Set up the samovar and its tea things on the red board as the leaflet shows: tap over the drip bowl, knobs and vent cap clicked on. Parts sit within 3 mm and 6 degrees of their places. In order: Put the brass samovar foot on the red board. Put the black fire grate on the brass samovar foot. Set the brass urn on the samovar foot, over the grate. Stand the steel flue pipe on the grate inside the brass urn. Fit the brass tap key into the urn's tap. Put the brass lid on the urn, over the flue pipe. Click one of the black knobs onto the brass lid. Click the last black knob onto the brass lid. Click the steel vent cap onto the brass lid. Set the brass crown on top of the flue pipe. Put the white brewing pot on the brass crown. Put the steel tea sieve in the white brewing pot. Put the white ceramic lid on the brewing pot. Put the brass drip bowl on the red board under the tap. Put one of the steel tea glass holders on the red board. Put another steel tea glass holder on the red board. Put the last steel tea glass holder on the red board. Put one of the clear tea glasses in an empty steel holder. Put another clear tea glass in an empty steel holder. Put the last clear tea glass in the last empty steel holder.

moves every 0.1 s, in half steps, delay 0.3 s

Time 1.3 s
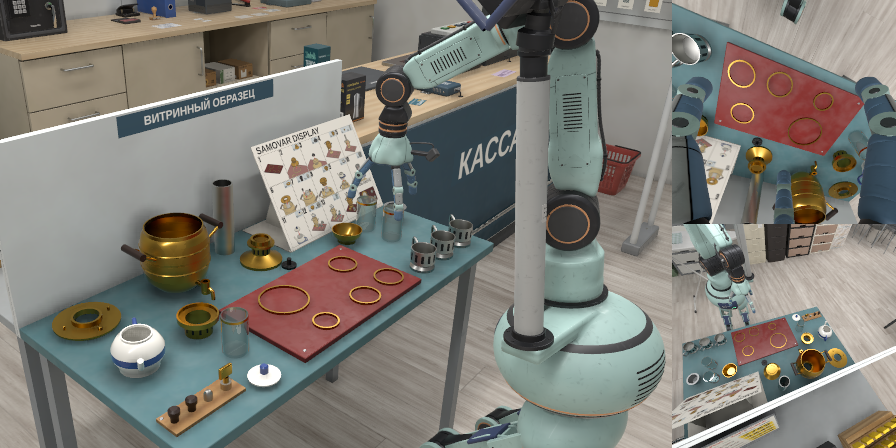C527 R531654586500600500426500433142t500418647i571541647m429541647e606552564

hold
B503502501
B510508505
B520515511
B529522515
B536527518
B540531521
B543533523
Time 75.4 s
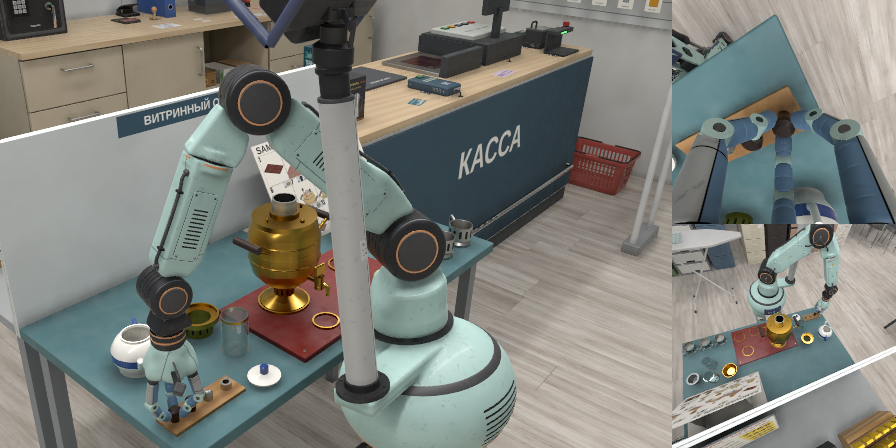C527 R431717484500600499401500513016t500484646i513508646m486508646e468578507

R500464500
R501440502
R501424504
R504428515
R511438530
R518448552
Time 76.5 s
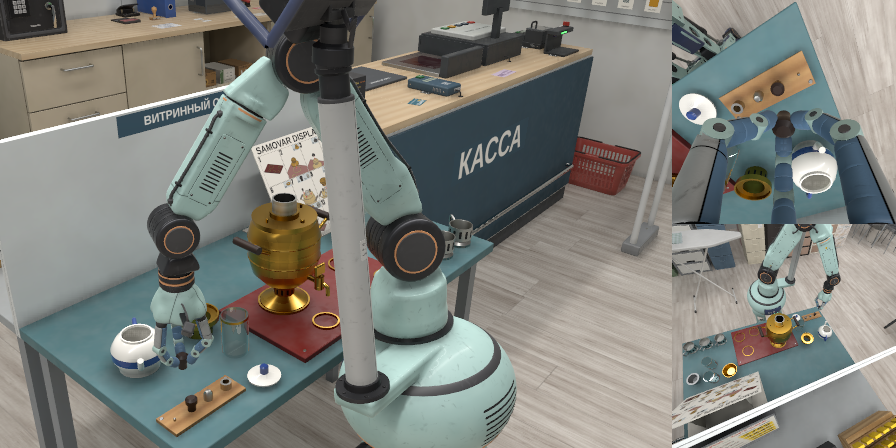C527 R436691497499600499401500513016t500484646i513508646m486508646e491561520

R535454592
R534454593
R533454592
R534454591
R535454592504500499500
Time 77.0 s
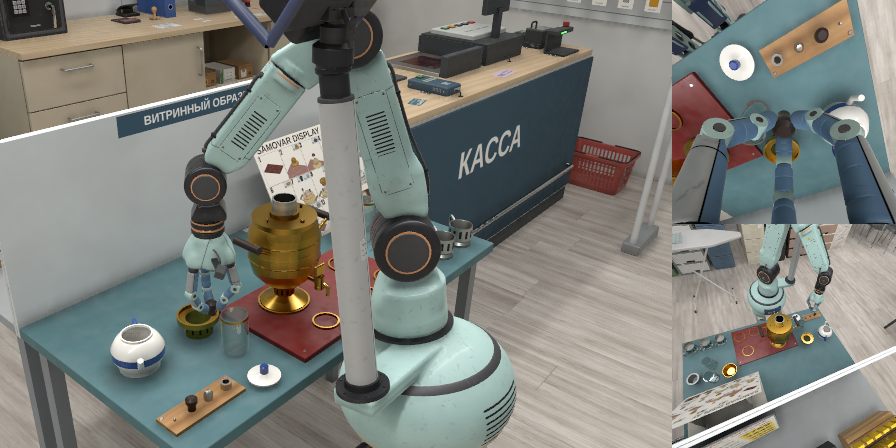C527 R446678522499600499401500512016t500484646i513508646m486508646e511554528

R534454593
R535452595
R533454592
R533454592
R533456589
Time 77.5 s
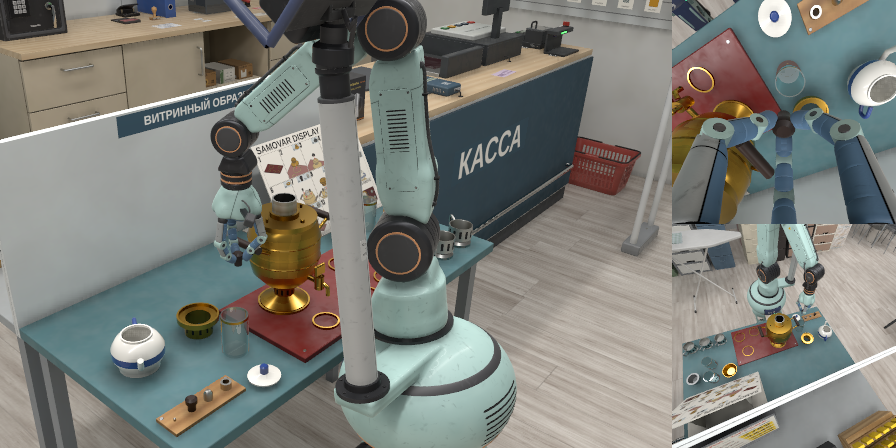C527 R456665548499600499401499512016t500484646i513508646m486508646e525551526

R527464576
R519476556
R513494538503498497500
R506510521
R502510509502500499500
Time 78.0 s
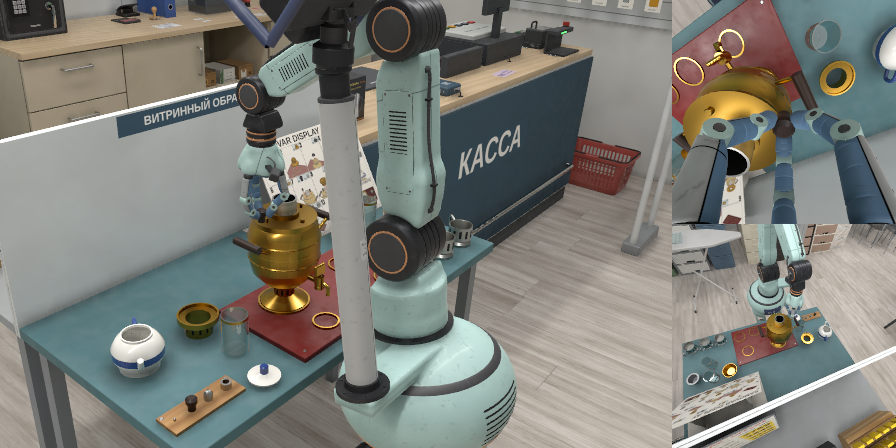C527 R465653570499600499401499512016t500484646i513508646m486508646e527551523

hold
hold
hold
R497506500i472480477
R497512500
R499514498
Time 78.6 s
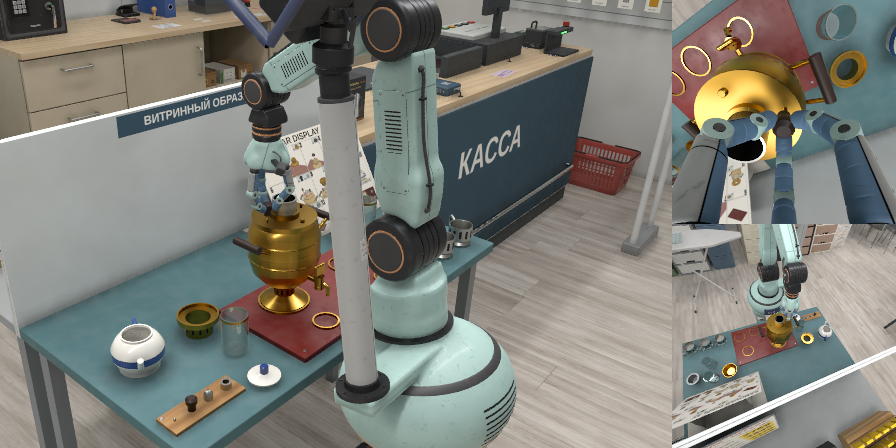C527 R466654574500600500401500511016t500484646i513508646m486508646e526551524

R500512500
R500510500
R500512500
R500512500
R500512500
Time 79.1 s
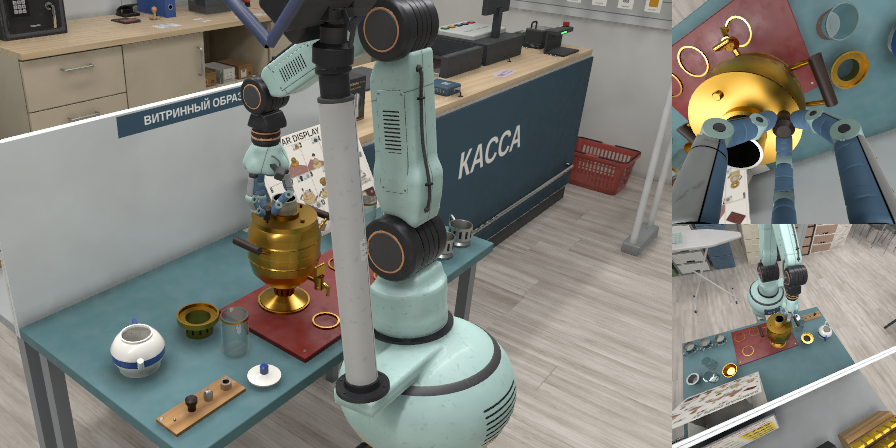C527 R466657574500600501401500511016t500484646i514508646m486508646e524551526

R500514500
R500518500
hold
R502514499t500523486i470483477m529483477
R502508499
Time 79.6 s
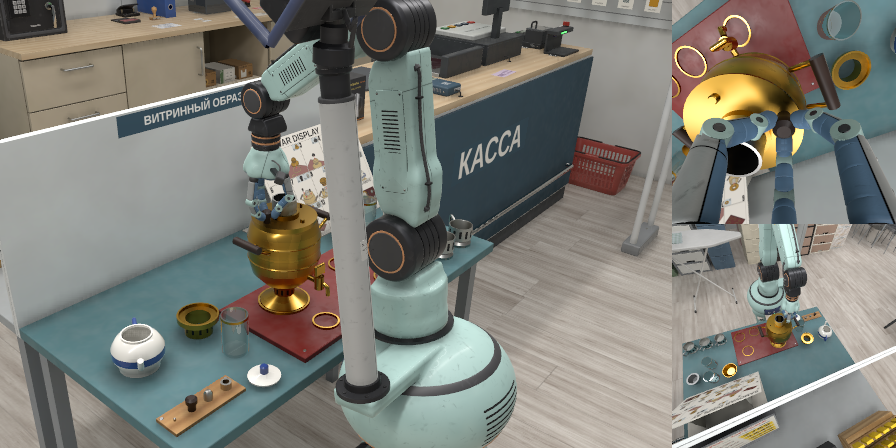C527 R466659574500600501401500511016t500484645i514508646m486508645e523552526

R500502500
R500496500
R500492500
R500492500
hold
hold
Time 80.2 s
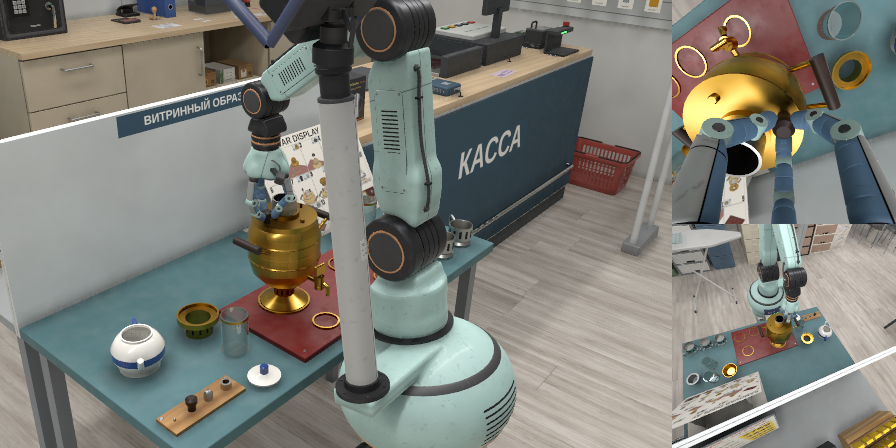C527 R466659574500600500401500511016t500484645i513508646m486508646e524552526

hold
R500504500
R500508500t500518490i477486484m524487484
Rt500506497i492495496m509495496
Rt500499500i501500500m499500500
Rt500497500i502501500m498501500
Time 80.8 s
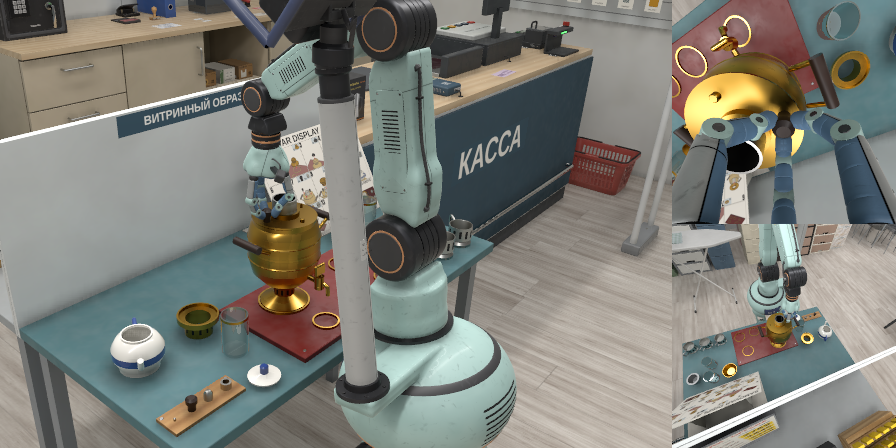C527 R466659574500600500401500511016t500484645i513508646m486508646e524552526

Rt500497500i502501500m498502500
hold
Ri501501500
Ri502501500m499500500
R500496500t500497500i504502500m497502500
R500480500i504502500m496502500
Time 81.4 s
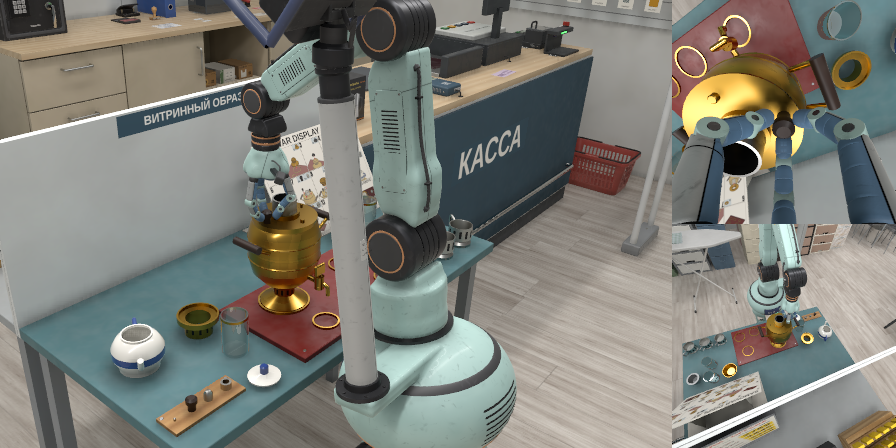C527 R466659574500600500401500511024t500480646i516510646m483510646e524552526

R500460500t500494500i506503500m494503500
R500454497t500495501
R498460494
R493482482500502500500
R489508468500504500500
R483528450500504500500
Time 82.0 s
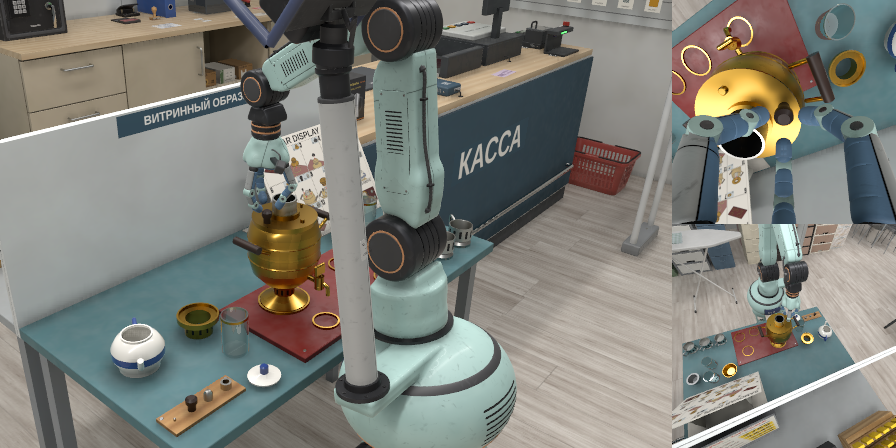C527 R466651574500600501401500511037t500473646i523513646m477513646e527551523

R477542433500506500500
R474552423500508500500
R473554419498508501500
R472556417498508501500
R471556416498506501500
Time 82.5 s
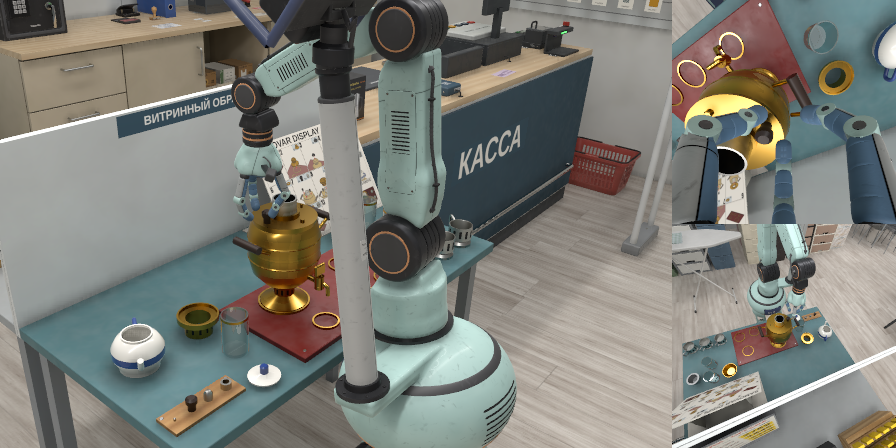C527 R461656561500600502401500516039t500473647i524514646m476513646e528551525

R471556416497506503500
R474556416496508501500
R472556414497508500500
R471556416498508501500
R471558416497508503500
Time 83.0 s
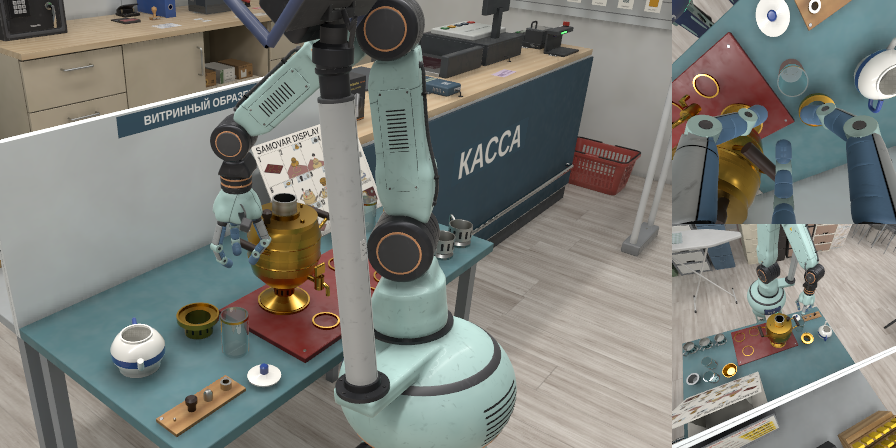C527 R453672538500600501403500523039t500473647i524514646m476513646e517553528

R472556417497508503500
R472556417498508501500
R471558416497508500500
R471554418496508501500
R473554422497508503500
